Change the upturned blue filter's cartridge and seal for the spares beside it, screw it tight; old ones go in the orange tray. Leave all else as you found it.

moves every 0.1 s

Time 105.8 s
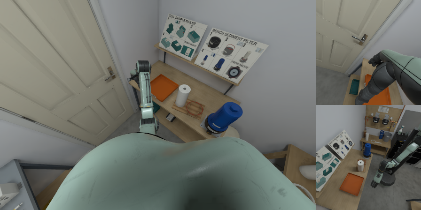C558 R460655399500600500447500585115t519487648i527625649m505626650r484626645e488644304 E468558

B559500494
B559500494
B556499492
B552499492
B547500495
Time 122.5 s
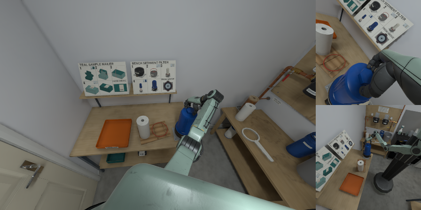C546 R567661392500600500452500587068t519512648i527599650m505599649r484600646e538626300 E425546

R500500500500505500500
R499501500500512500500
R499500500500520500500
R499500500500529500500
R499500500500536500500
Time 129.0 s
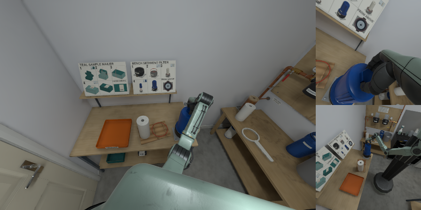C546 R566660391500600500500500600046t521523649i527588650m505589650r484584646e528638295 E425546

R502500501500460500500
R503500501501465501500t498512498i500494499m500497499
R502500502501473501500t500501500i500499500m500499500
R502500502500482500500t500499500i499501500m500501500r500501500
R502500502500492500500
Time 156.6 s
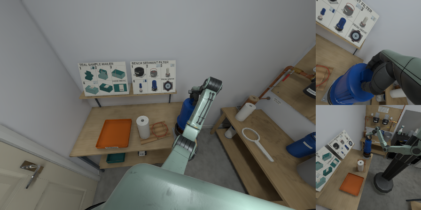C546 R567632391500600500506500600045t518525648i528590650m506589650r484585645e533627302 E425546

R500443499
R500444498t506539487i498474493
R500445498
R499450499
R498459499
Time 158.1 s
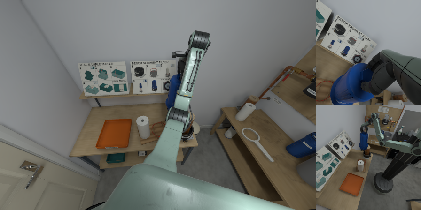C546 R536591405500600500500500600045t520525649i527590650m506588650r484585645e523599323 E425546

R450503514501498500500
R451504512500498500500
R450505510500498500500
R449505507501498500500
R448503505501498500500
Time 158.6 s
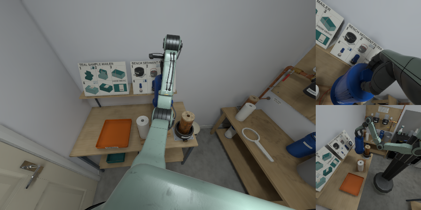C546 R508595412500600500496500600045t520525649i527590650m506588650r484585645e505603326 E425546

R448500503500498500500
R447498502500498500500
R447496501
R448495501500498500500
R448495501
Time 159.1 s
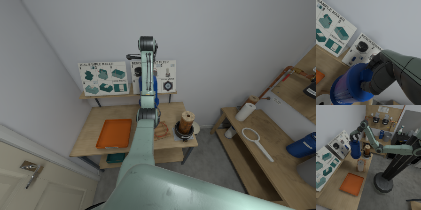C546 R479597414500600500493500600045t520525649i527590650m506588650r484585645e488603327 E425546

R449495502501498500500
R452497503
R456502504500498501500t504539487m500488495
R462509505
R469515507501499500500
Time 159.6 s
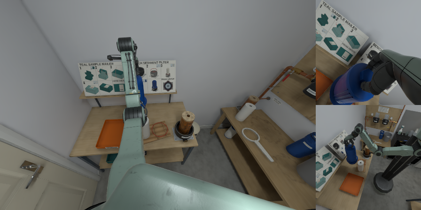C546 R453600417500600499490501599045t520525649i527590650m505588649r484585645e473601326 E425546

R477524509
R484530510
R491536510
R497539510501501500500
R502542509501502500500
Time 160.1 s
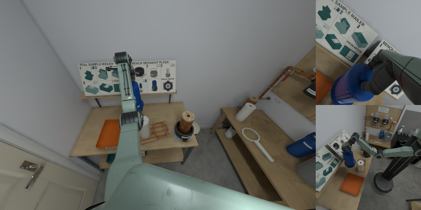C546 R445619423500600500490500599045t520525649i527590650m505588649r484585645e469608323 E425546

R505544509501502500500
R506546508501502500500
R507547507501503501500t503539487
R506548505501503501500
R505547504501502500500
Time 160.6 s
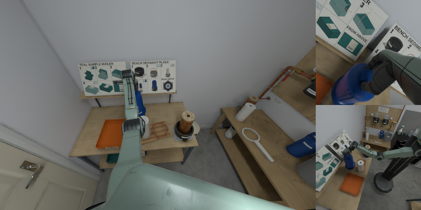C546 R447647428500600500494500600045t519525648i527590650m505588649r484584645e471617318 E425546

R504543502501502500500
R504537501
R504531500
R503526499
R502522498
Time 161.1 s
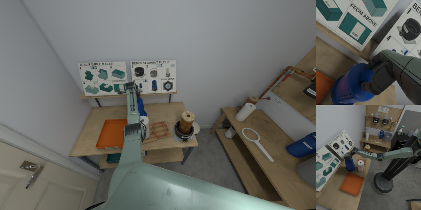C546 R448670429499600500496500600045t519525648i527590650m505588649r484584645e472622316 E425546

R501518498
R501512499
R501508499
R501502499
R501499498
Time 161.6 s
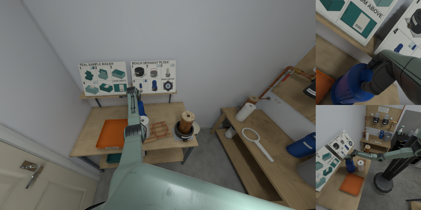C546 R448677430499600500496500600045t519525648i527590650m505588649r484584645e472623315 E425546

hold
hold
R500501499t503529492i500480496m500491497
Rt501510498i500493499m500497499
R501500498t500499500i499500500m500501500
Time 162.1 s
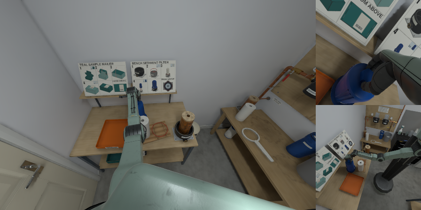C546 R447678430499600500496500600045t519525648i527591650m505589649r484584645e472623315 E425546

Ri499500500r500501500
R501500499t500499500i500501500r500502500
Rm500501500
R501499499t500497500i500502500m500503500r500504500
R501497499t500492500i500506500m500507500r500509500
R504490498t500490500i500510499m500510500r500512500
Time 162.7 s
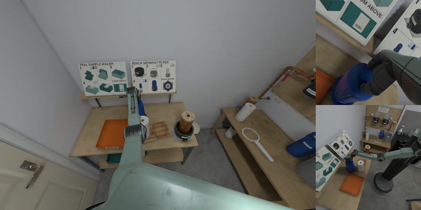C546 R448677430500600500496499600055t519520649i527595650m505594649r484590645e472623315 E425546

R510482496499501500500t500490500i500510499m500511500r500512500
R522475491t500490500i500509500m500511501r500511500
R534473487500502500500t500490500i500509500m500511500r500511500
R543475484500502500500t501489500i500510500m500511500r500511500
R547479483499502500500t501489500i500510500m500511500r500511500
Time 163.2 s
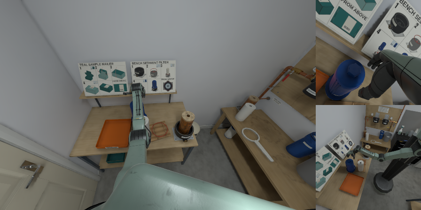C546 R462665424500600501499499600088t519504649i527612650m505612650r484609646e479630311 E425546

R549484483499503500500t500489500i500510500m500510500r500511500
R550487483499503500500t500490500m500510500r500511500
R550491484499503499500t500490499i500505500m500507500r500509500
R551494484i500504499r500506500
R552496483499503500500
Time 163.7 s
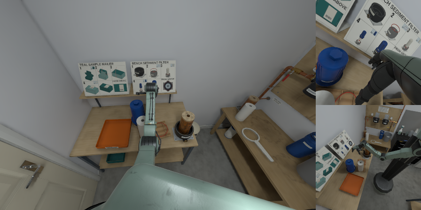C546 R490658415500600501503499600115t519488648i527624649m505625650r484625646e492637306 E425546

R552497483499504500500
R552496484499503500500
R552495484499503500500
R551495484499503500500
R551495483499503500500
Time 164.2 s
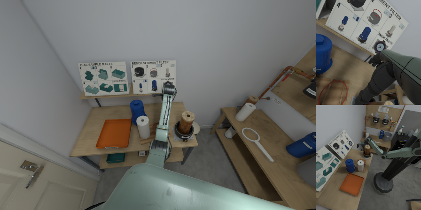C546 R518656406500600500510500600115t519487647i527625649m505625650r484626646e505640302 E425546

R551497483500503500500
R551500483500504499500
R550504483499504499500
R550508484500503500500
R549514484500503500500
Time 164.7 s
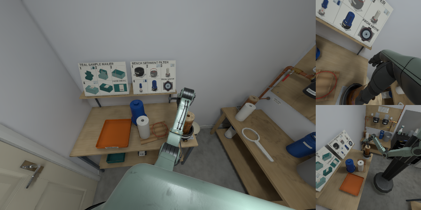C546 R547657397500600500516500599115t519487647i527625649m505626650r484626646e517640297 E425546

R547519485500504500500
R540523487500503500500
R531526490500502499500
R516528494
R505528498
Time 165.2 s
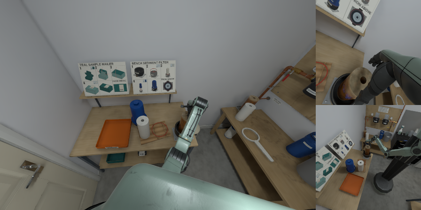C546 R566670391499600500520500598115t519487647i527625649m505626650r484626646e524643291 E425546

R500526500
R499522500t500507501i500495501m500498500r500499500
R500514500t500510501i500491501m500495500r500495500
R500506500t500512501i500489501m500492500r500492500
Rt500502501i500490500m500490500r500490500
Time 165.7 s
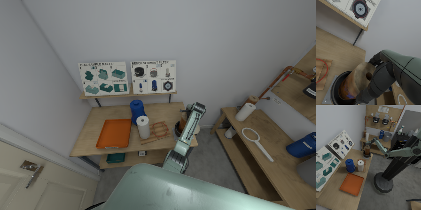C546 R566680391500600500520500598107t520492648i527617650m505621650r484621646e523645289 E425546

R500501500i500501500m500489500r500490500
Rt500512502i500496501m500499500r500495500
Rt501532502i500488502m500497500
R500501499t501547500i499477502m500492501
Rt501549497i499472501m500487500
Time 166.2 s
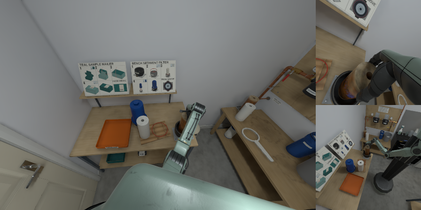C546 R566680391500600500520500598103t520496649i528618650m505619650r484613646e523645289 E425546

Rt501547497i499471501m500485500
Ri499470501r500499500
Rt502546498
Rm501485500
hold
R500498501
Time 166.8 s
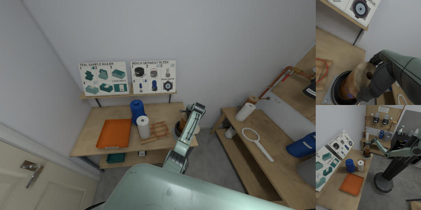C546 R566680391500600500520500598102t520496649i527618650m505619650r484613646e523645289 E425546

R500494501
R500487501
R500479500
R500467500
R500457499
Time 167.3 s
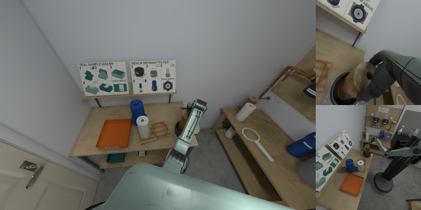C546 R566671391500600500520500598102t520496649i528618650m505619650r484613646e523643290 E425546

R500458500
R500470499
R500483500
R500491500
hold
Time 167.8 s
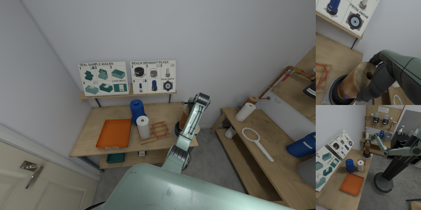C546 R566661391500600500520500598102t520496649i528618650m505619650r484613646e525640293 E425546

hold
R496490499
R491482500500499500500
R485474501500497500500
R480469501500497500500
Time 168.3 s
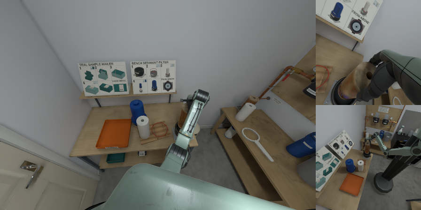C546 R561653392500600500518500598102t520496649i528618650m505619650r484613646e525639295 E425546

R475466501500497500500
R469465501500496500500
R463466501500496500500
R459468501500496501500
R457471501499496501500
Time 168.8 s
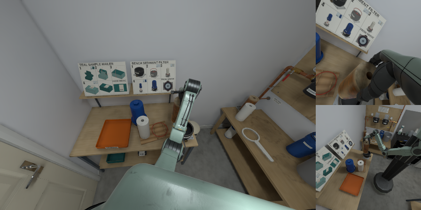C546 R542637393500600500511500599102t520497649i528618650m505619650r484613646e520636301 E425546

R456473501499495500500
R455477501500495500500
R453480501500496500500
R452484501500496501500
R451486501500496501500
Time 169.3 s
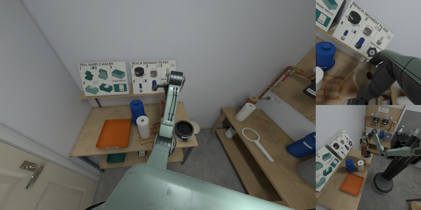C546 R517627394500600500503500600102t520496649i528618650m505619650r484613646e509633307 E425546

R450488501500496500500t501545498
R449489501500495500500
R449491499500495500500
R449491498500496500500
R449491497500496501500
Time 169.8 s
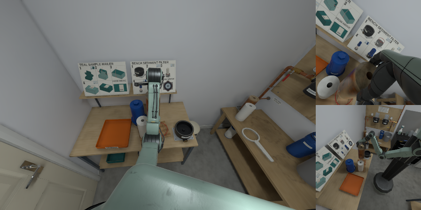C546 R488623394500600500495500600102t520496649i528618650m505619650r484613646e494633309 E425546

R448491496500495501500
R448491495500495500500
R448491494500496500500
R449492494500496501500
R449494494500495501500
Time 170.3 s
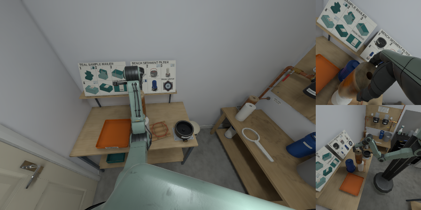C546 R460621391500600500486500599102t520496648i528618650m505619650r484613646e479631310 E425546

R450496496500495500500
R451498498500496500500
R453502502501496500500
R456506505501496500500
R459512508501496501500
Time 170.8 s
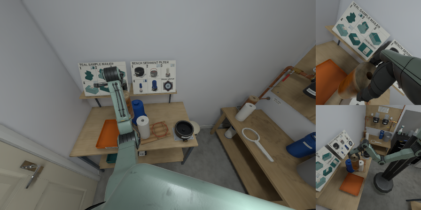C546 R433624393500600500478500598102t520496648i528618650m505619650r484613646e465629309 E425546

R463516512501497501500r501494500
R468522515500497501500
R472526517
R476531518501498500500r501497500
R479534518
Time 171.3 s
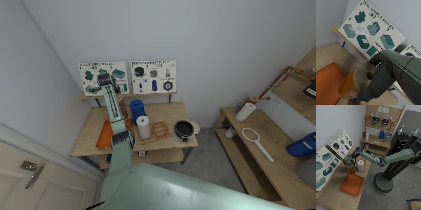C546 R416640402501600499473502596102t520496648i528617650m505619650r484611645e458627307 E425546

R482537517502499501500
R485539516502499501500
R489541514501499501500
R492542511501499501500
R494542508
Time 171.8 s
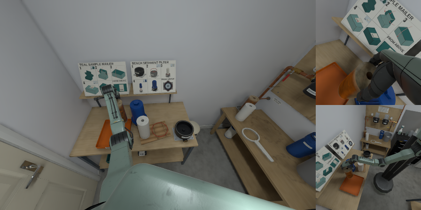C546 R409665410500600499471501596102t520496648i528617650m505619650r484611645e456627306 E425546

R496540506
R499532503
R501522501
R501509500
R501500500501499500500
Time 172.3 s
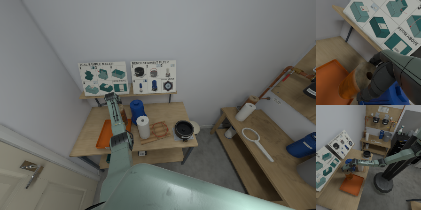C546 R407679411500600500471500596102t520496648i528617650m505619650r484611645e457629305 E425546

hold
hold
R501496499
hold
hold
R502495499
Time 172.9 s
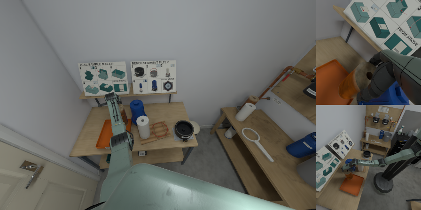C546 R408679411500600500471500596102t520496648i528617650m505619650r484611645e457629306 E425546

hold
hold
hold
R500505499
R500513499
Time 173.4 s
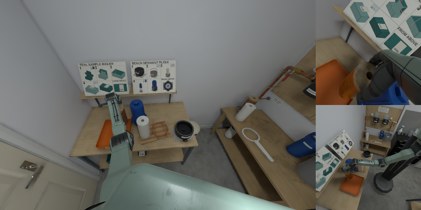C546 R408680412500600500471500596102t520496648i528617650m505619650r484611645e457629306 E425546

R500519498
R500520499
R500517499t502544498i498470501r500497500
R501511499
R501508499
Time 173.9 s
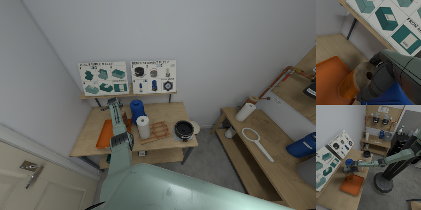C546 R408691411500600500470500596102t520496648i527617650m505618650r484611645e457629305 E425546

R501507499
R500502499
Rr500499500
hold
hold
R501500499t500523502i499485502m500492501
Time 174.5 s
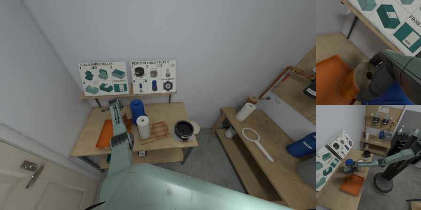C546 R408694411500600500471500596103t520496648i527617650m505618650r483611645e457629306 E425546

R501499500t500499500i500499500m500499500r500499500
Ri500501500m500501500r500501500
hold
R500499499t500501500i500501500m500501500r500502500
R500499499i500501500m500502500r500502500
Rt499497500i500504500m500505500r500506500
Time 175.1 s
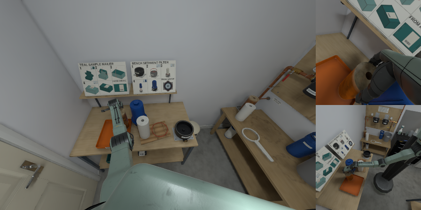C546 R408694412500600500471500596108t521493648i528620649m505620650r483613645e457629306 E425546

R500498500t499493499i500507499m500506500r500512500
R500491500t499493499i500504500r500512500
R500483499t499497500
R500480499r501502500
R500481499
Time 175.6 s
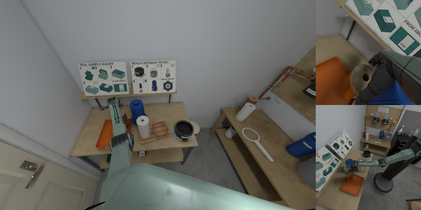C546 R408687412500600500471500596115t520486647i528626649m505626650r483626645e457629305 E425546

R500488500
hold
hold
hold
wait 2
R499500500
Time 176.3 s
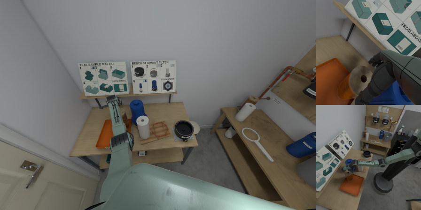C546 R408684412500600500471500596115t519487647i528625649m505626650r484626645e457629306 E425546

hold
hold
hold
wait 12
Ri498500500m500492500r500498500
Ri496500500m500461493r499477500
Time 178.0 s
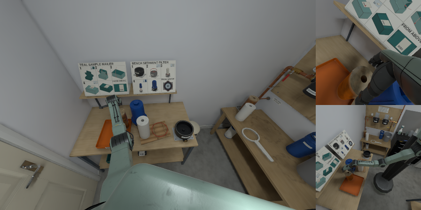C546 R407685412500600500471500596115t519487647i527626649m505624650r484626646e457629306 E425546

Ri494500499m502435467r500439483
Ri494500499m503441447r502428448
Rm505469455r503452439
Ri498500500m502492474r502484458
Rm500499490
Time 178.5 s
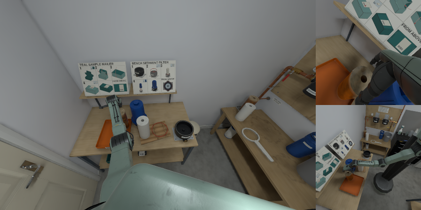C546 R407685412500600500471500596084t519487647i520626648m508553595r486548586e457629306 E425546

Rm500499495r501500494
hold
R500500500
hold
hold
hold
